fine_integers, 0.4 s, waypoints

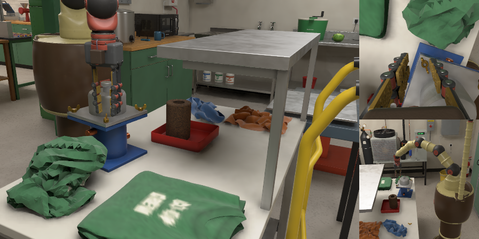R 658 -411 209, 0 0 -100, -94 -34 0, 38. Camera 1329 -1020 483, -54 78 -33, 82 57 3
65786,-41074,20942,-25688,18030,18,3837

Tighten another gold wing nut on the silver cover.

65175,-38222,19076,-25818,17935,91,3839
